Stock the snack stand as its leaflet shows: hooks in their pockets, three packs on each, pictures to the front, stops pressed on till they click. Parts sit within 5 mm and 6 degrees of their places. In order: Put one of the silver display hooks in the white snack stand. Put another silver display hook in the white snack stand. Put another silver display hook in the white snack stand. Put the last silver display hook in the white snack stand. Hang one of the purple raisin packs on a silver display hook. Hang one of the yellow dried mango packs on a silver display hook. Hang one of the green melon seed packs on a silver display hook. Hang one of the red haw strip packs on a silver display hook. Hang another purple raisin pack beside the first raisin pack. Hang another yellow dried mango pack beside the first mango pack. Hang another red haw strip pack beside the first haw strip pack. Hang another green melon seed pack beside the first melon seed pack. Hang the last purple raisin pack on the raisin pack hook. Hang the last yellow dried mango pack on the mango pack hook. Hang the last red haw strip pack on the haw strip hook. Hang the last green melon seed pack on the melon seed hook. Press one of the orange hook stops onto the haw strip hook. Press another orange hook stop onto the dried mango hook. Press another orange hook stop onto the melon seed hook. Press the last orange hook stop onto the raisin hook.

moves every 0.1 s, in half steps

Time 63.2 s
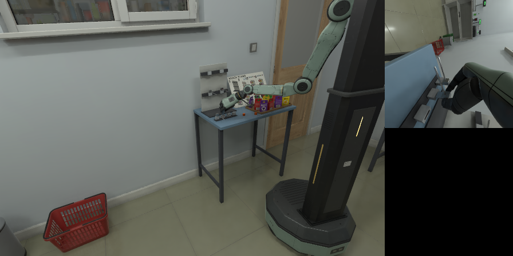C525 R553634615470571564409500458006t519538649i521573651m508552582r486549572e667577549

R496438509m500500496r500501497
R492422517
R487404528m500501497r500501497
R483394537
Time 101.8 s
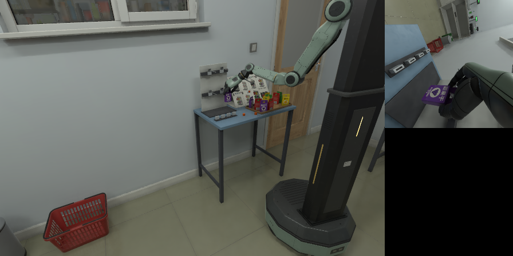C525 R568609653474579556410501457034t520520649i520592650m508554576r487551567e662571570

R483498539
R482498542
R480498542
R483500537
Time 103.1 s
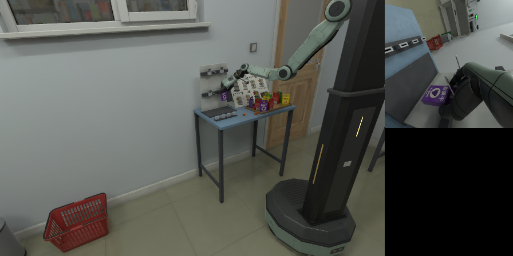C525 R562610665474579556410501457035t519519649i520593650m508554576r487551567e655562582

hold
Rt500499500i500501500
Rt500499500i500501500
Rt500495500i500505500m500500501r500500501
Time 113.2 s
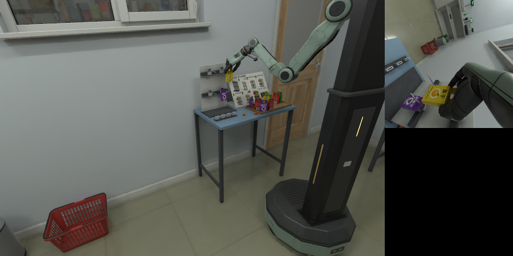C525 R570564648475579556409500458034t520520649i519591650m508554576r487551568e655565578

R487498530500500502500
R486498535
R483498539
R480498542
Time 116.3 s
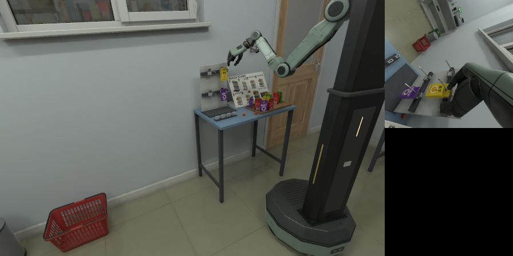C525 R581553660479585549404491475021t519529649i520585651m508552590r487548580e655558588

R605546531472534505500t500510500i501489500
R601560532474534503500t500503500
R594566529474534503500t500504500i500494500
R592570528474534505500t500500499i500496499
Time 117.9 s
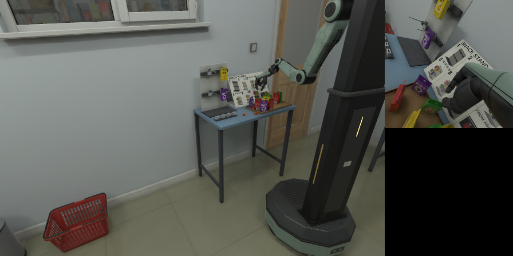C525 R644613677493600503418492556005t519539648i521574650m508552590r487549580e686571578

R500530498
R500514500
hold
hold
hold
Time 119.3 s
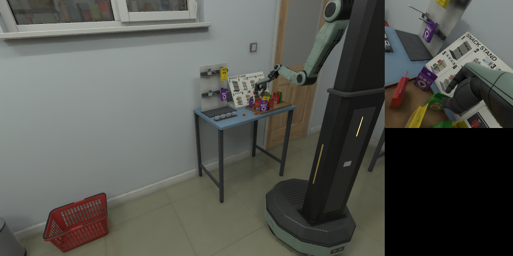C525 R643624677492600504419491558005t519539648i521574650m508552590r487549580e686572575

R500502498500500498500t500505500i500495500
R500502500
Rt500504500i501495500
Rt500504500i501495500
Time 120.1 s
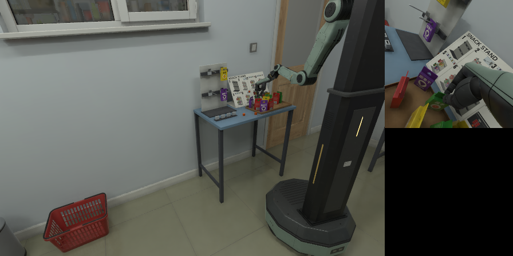C525 R643625677493600504419492558000t519547649i522565651m508552590r487549580e686572576

Rt501506498i502493497m500500497r500500497
R500496500t501507497i502492497m500500496r500500496
R500476500t501509497i502491497m500500496
R500454498m500500496r500500497
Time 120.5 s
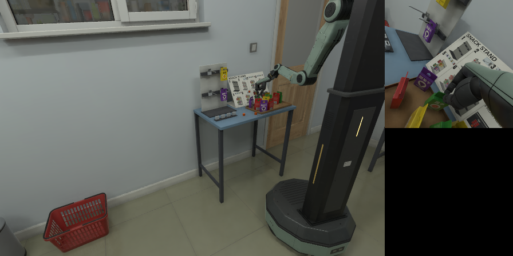C525 R643623677493600504419492558000t520548648i523564650m508552586r487549576e686572576

R499432496m500500496r500500497
R491418490m500500496r500500497
R469414467498504499500m500500496r500500497
R446420444498506499500m500500496r500501497
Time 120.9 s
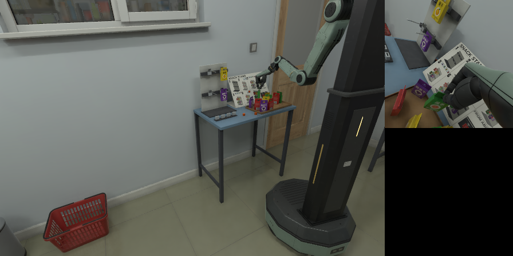C525 R641606673493600504420492559000t520548648i523564651m508553581r487549573e684573575

R428432428498508499500
R414444421496510499500m500501497r500501497
R402470424496510501500
R396498434498510500500
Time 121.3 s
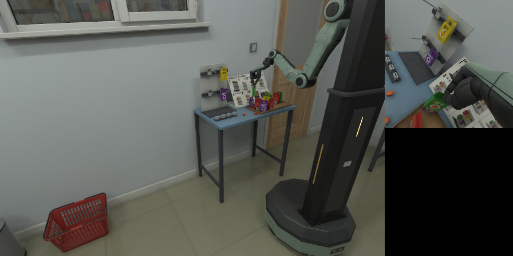C525 R622594657494600504425493565000t520548648i523564651m508553577r487550569e679575566

R397532444500510502500m500501499r500501498
R404558457501508504500
R424572468500508502500
R441576480502506501500
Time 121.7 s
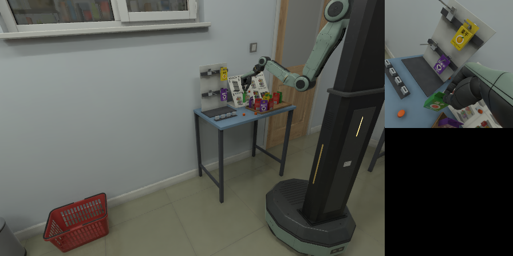C525 R602605647494600504430493571000t520548648i523564651m508554576r487551567e675577559

R464574489
R484570494502502501500
R498560499
R502548500500500502500
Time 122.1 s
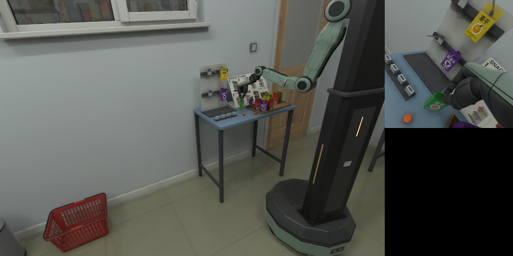C525 R596620645494600505431492572000t520548648i523564651m508554576r487551567e675578556

R502536501
R500526502
R500512500
hold
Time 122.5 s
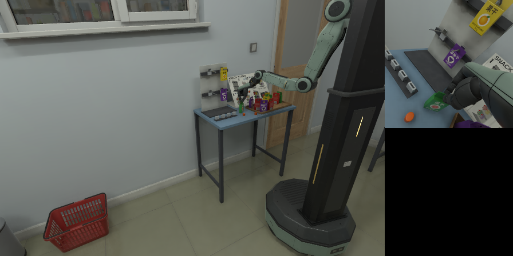C525 R596626645494600505431492572000t520548648i523563651m508554576r487551567e675578555

hold
hold
Rt501504499i500496499
R500498502t500501500i500499500
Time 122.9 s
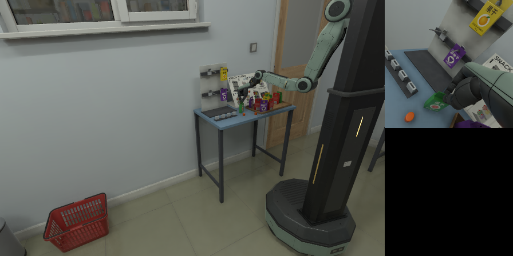C525 R596626645494600505431492572000t520547648i523564651m508554576r487551567e676578555

Rt500499500i500501500
R500494500
R500484500t500499499i500501499
R500474500t500499500i500501500
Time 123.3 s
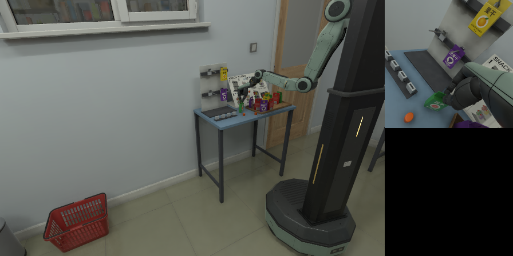C525 R596624645493600506431491572000t520546649i523565651m508554576r487551567e675578555

R501464498502494500500t500495500i499506500m500500501r500500501
R501456498506486500500t500491500i499510500m500499506r500498506
R501464498512472499500t500489500i498512499m500498509r500497508
R501480498516460498500t500488500i498512499m500499505r500497508
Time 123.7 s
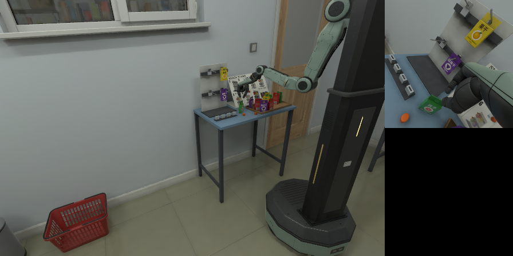C525 R596615645493599510423488562006t519538648i522574650m508553581r487549572e676578555

R501494498520452497500t500488500i498511500m500498505r500500506
R501502498520448499500t500488500i498511500m500499504r500501504
R501506498522448498500t500488500i499511500r500501503
R501508498522448498500t500488500i499511500m500500503
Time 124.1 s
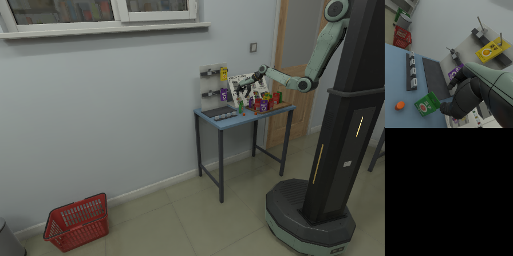C525 R596615645488597523405482526027t519524648i520587650m508551587r487549579e678578556

R503510497522448498500t500488500i500511500m500501502
R503512497523446500500i500509500m500501502
R503514497525444500500t500496500
R506514499527444499500
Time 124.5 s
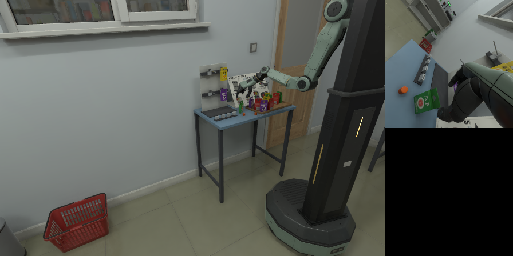C525 R597617645477591534403482482044t519512648i519599650m508552589r487549579e678577560

R505514497525446500500
R505514497522448498500
R504512499522450498500
R504512499521454501500
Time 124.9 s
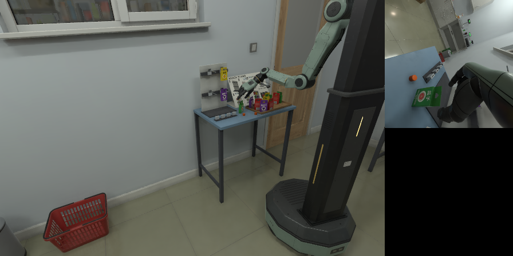C525 R597620644462584538419490442045t519512648i519600650m508552590r487549579e677575566

R504510499516460500500
R504510499514466498500
R502506500513474501500
R502506500508480500500
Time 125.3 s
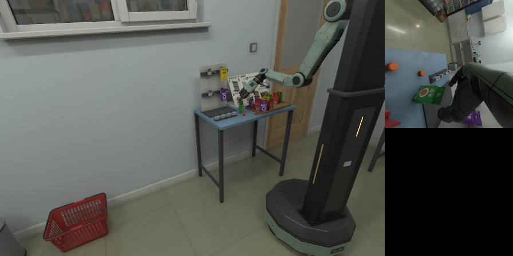C525 R597622644451579537438498422045t519512648i519600650m508552590r487549579e675573571

R502502500506486499500
hold
R500500500
hold
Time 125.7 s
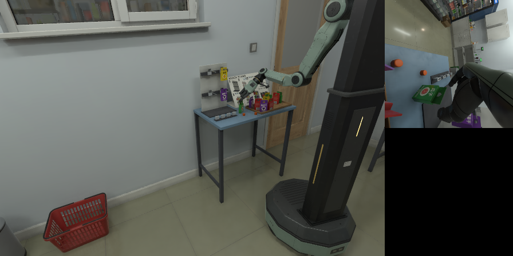C525 R597622644449579536443500418045t519512648i519600650m508552590r487549579e675573572

hold
R496518499500502500500
R494534500500506500500
R494538500
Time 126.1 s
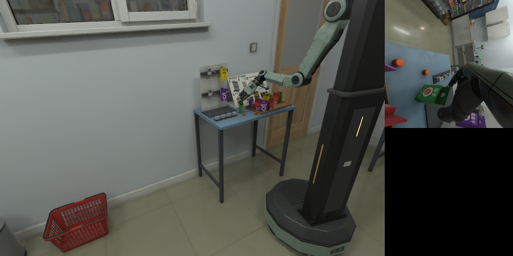C525 R596627644450579537440500420045t519512648i519600650m508552590r487549579e674573572

R496536499500502500500
R498532499
R500524498
R502512500
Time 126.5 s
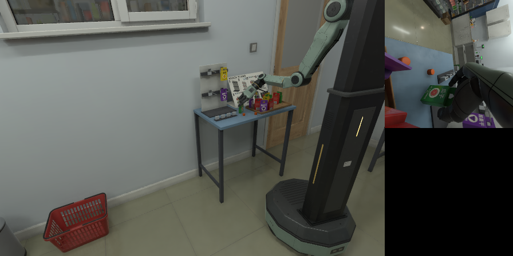C525 R596633644450579537440500420045t519512648i519600650m508552590r487549579e674573572

hold
hold
hold
R500502500t500505500i500496500
Rt500507500i500495500
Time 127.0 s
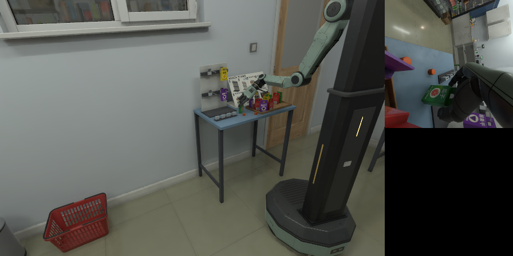C525 R596634644451579537440500420042t519514648i519598650m508552590r487549579e674573572

R498502500i500495500
Rt500505500i500495500
Rt500504500i500495500
Rt500499500i500499500
Rt501502500i501497500m500500499
Rt501507499i501493499m500500497r500500497
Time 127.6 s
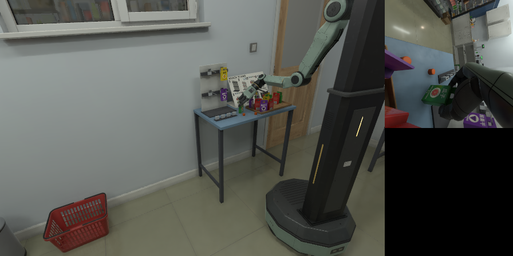C525 R596634644451579537440500420036t519518649i520594650m508552589r487549579e674572572

Rt501510499i501490499m500500496r500500496
Rm500500496
R500496500t500511499i500490499m500500496r500500497
R502478500i501490499m500500496r500500497
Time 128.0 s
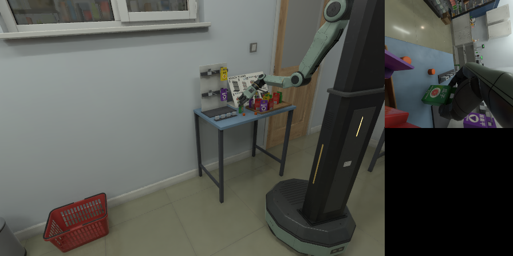C525 R596634644451579537440500420033t520520648i520592650m508553585r487549575e674572572

R498458499500502500500m500500496r500500497
R483442492500506500500m500500496r500501497
R464436482500510498500m500500496r500501497
R436442467500518498500
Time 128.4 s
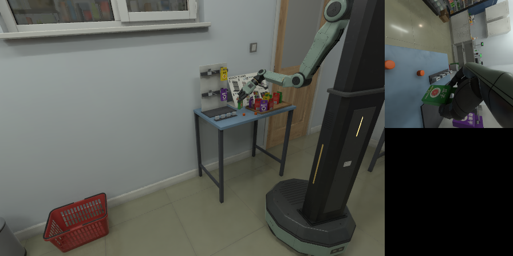C525 R592622642453579539437501423033t519520649i520592650m508553579r487550571e674574569

R407454454500526500500m500501497r500501497
R395466446500532500500
R393472447500532502500
R396478450500530502500m500501499r500501498
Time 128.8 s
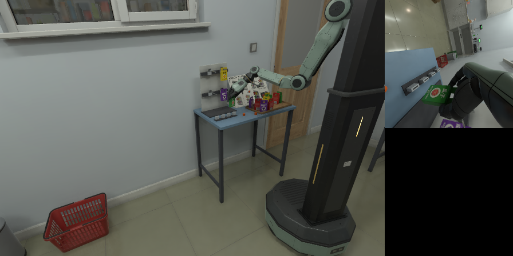C525 R571614631464580548421501439034t519520649i520592650m508554577r487550569e668575561

R400480458500528502500
R410482472501524504500
R422488487501520504500
R440492507500514502500
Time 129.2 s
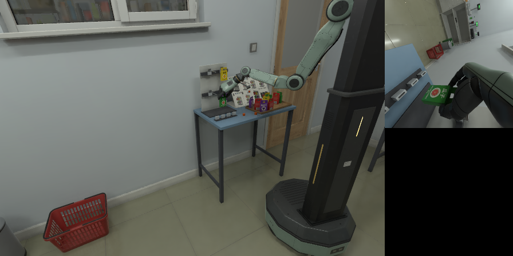C525 R551610625473579555410501455034t519520649i520592650m508554576r487551567e659573559

R459494525500508502500
R477496531
R489500528
R494500516
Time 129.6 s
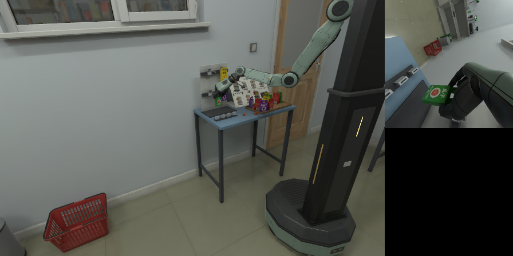C525 R545609631475579556409500459034t519520649i520592650m508554576r487551567e653570563

hold
hold
hold
hold
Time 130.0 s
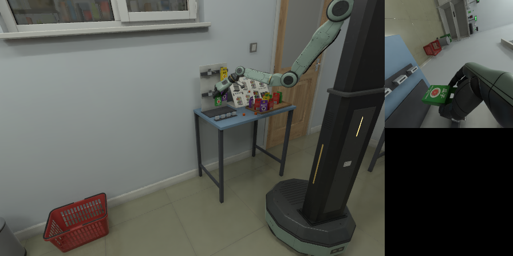C525 R544609631475579556409500459034t519520649i520592650m508554576r487551567e653569564

R495498514
R490498525
R487498528
R487500528
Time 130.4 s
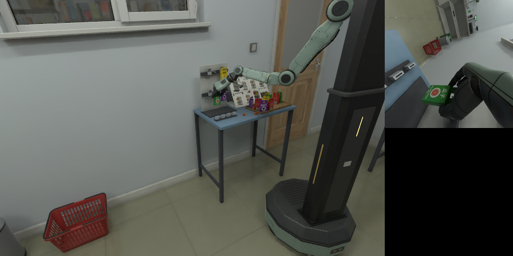C525 R542609636475579556409500459034t519520649i520592650m508554576r487551567e650567567

R486498533502498500500
R486498535
R483496537
R482498542
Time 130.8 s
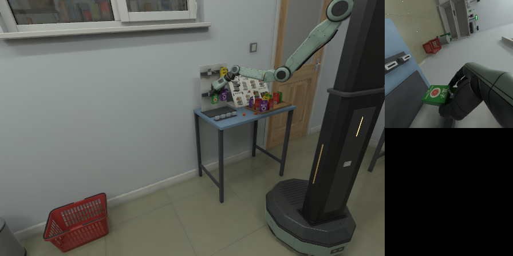C525 R538609645474579556409501458034t519520649i520592650m508554576r487551567e645562573

R482498542
R483500537
R487504528
R492506518
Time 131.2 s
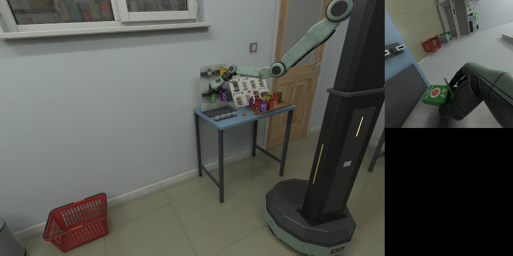C525 R535610652474579556409501458034t519520649i520592650m508554576r487551567e640555580

R498504509
R500500502
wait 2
Rt501508499i501492499
R500498498t500503500i500497500
Rt500499500i500501500
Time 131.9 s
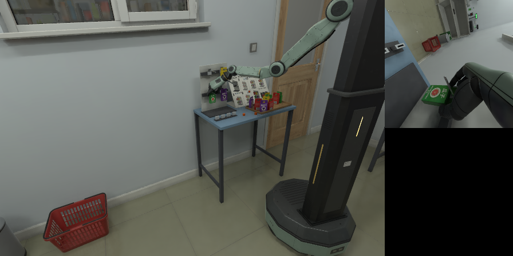C525 R535610653474579556409500458035t519520649i520593650m508554576r487551567e639555580

hold
Rt500499500i500501500
Rt500499500i500501500
Rt500497500i500503500
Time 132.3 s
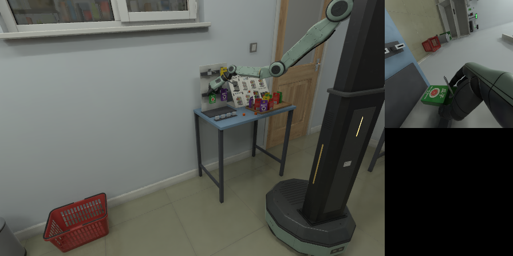C525 R535610653474579556409500458037t519518649i520595650m508554576r487551567e639555580

Rt500493500i500507500m500499504r500499504
Rt500491500i500509500m500498508r500497507
Rt500492500i500508500m500498509r500498509
Ri500504500m500499508r500498507
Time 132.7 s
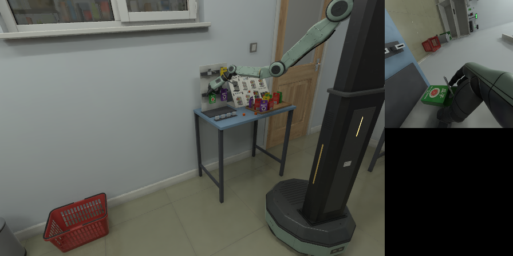C525 R535610653474579556409500458050t519509649i519604650m508552584r487549575e639555580

Rm500500506r500500505
R501496498t500503500i500498500m500500504r500500504
R507480488t500507500i500494500
R514464474t500510500i500491500
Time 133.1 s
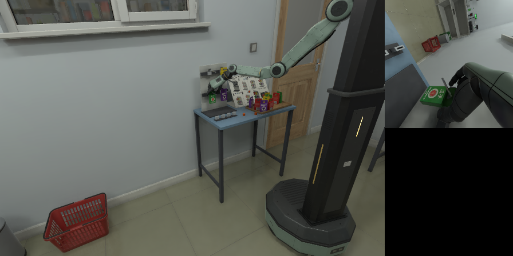C525 R536607651474579556409500458045t519512649i519601650m508552589r487549580e640556579

R521456462499504502500t500511500i500490500
R525452454499510504500t500511500i500489500
R538458457498520507500t500510500i500489500
R553468464492532510500t500509500i500489500
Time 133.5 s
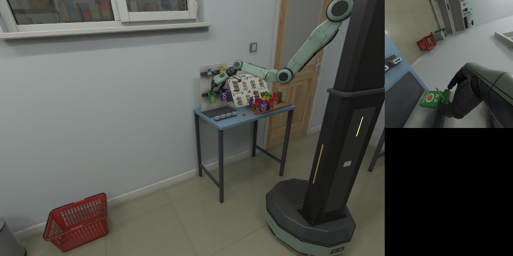C525 R543597642477579557405495468026t519525649i520587650m508552589r487549580e648565570

R565476471489542513500t500509500i501489500
R577484484488550516500t500510500i501489500
R586492498486558516500t501510500i501494500
R589498510481560515500t500504500i500495500
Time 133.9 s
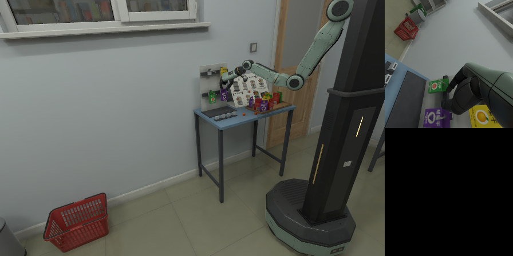C525 R561594639490583555402482509009t520536649i521577650m508552589r487549580e661573559

R588502514481560515500t500503500i500497500
R589502516483560515500t500502499i501495499r500500499
R589502516483562515500t500501500i500499500r500499500
R589504518483562515500t500501500r500499500
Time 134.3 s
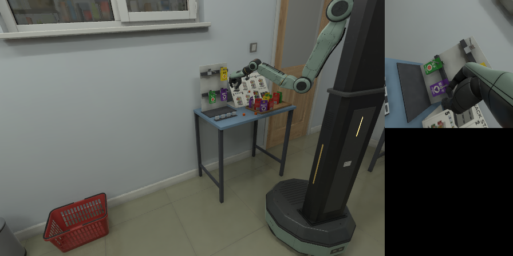C525 R582595642501590544419475554005t520538649i521573650m508552589r487548580e669577553

R591504518483562515500r500500501
R591504518485562514500
R589506516485560514500
R588506514485560514500
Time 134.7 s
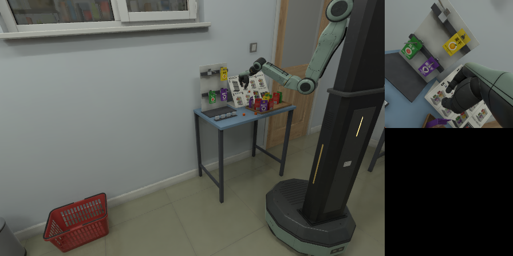C525 R602596645507595530455476586006t520538649i521574650m508552589r487548580e674579550

R588508514485562514500
R588510514485562514500r500500499
R586510515485562514500
R582516514487558514500
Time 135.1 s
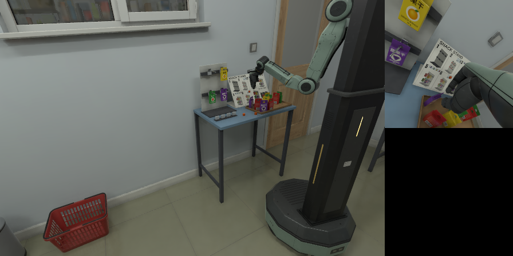C525 R621598647505599516502484599006t520538649i521574650m508552589r487548580e676579550

R575524512488554511500
R562538509490544509500
R545548507493532506500
R524556504496518501500
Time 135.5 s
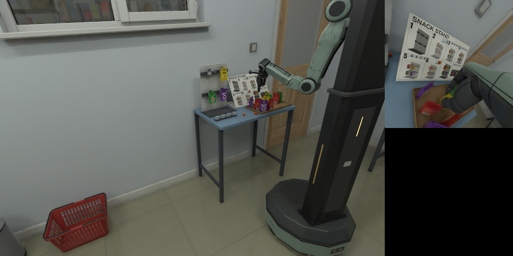C525 R633607649501600508531492595006t520538649i521574650m508552589r487548579e678579550

R506554500
R500544500
R500532500
R500516500
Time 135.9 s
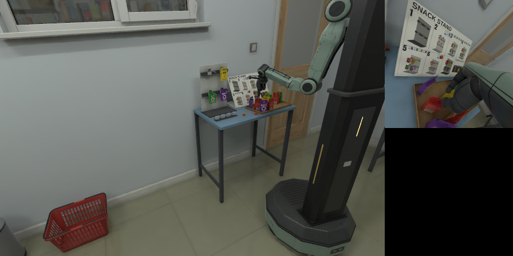C525 R633616649502600508532492594006t520538649i521574650m508552589r487548579e679579549

R500504500
hold
hold
R500502500
R500518500500498500500
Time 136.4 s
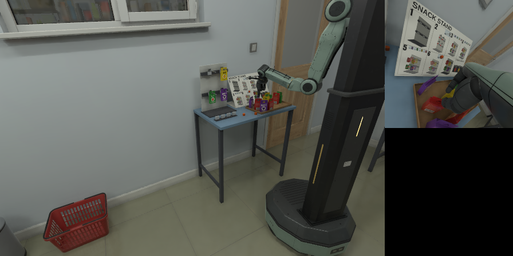C525 R633617649502600508532491594006t520538649i521574650m508552589r487548579e679579549

R500536500500496502500
R500538500
R500528500
R500516498
